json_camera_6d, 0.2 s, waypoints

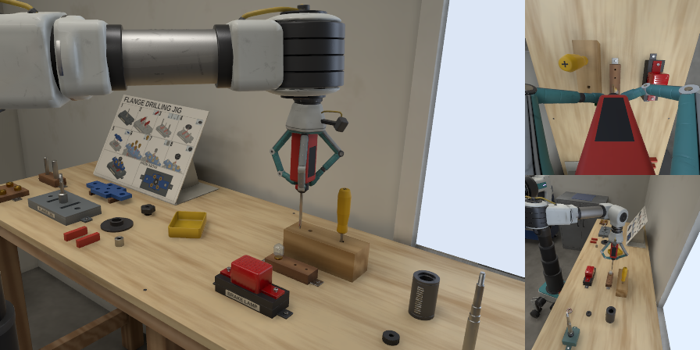R 85 45 1059, -3 95 31, -93 9 -36, 26, tips 0 -18 166, 18 10 166, -17 9 166. Base. Camera 567, 2 -95 -32
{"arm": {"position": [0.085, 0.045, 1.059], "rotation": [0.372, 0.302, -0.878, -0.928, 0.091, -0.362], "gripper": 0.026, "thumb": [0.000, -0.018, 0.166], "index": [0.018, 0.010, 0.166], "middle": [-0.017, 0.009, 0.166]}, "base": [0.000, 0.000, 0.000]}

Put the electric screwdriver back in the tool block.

{"arm": {"position": [0.113, 0.033, 1.134], "rotation": [0.372, 0.310, -0.875, -0.928, 0.102, -0.358], "gripper": 0.012, "thumb": [0.000, -0.005, 0.158], "index": [0.000, 0.000, 0.157], "middle": [-0.001, 0.000, 0.157]}, "base": [0.000, 0.000, 0.000]}
